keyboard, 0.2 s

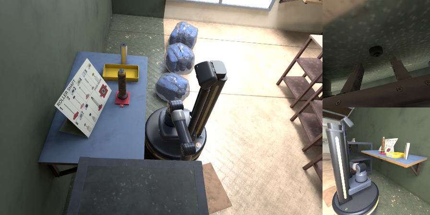R 219 1883 729, -70 71 13, -18 1 -98, 56. Base. Camera 1938, 9 77 64, 99 -11 0

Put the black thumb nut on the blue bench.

> a6 f7
